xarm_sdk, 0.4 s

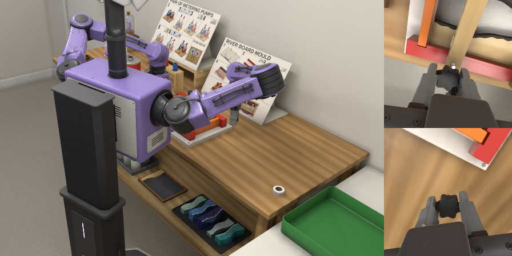R 477 -232 95, 0 -1 -100, 94 34 0, 34. L 407 113 117, 0 1 -100, -18 -98 0, 34. Base. Camera -906 -912 958, 72 46 -51, 56 -83 4
right.set_servo_cartesian([476.6, -231.5, 94.6, -180.0, 0.4, 109.8])
right.set_gripper_position(305)
left.set_servo_cartesian([407.0, 113.0, 116.6, -179.7, 0.3, -10.1])
left.set_gripper_position(305)
base.move(0.0, 0.0, 0.0)

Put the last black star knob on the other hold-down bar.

right.set_servo_cartesian([506.7, -124.5, 107.2, -180.2, 0.0, 165.1])
right.set_gripper_position(2)
left.set_servo_cartesian([405.5, 103.1, 113.6, -179.9, 0.0, -2.6])
left.set_gripper_position(217)
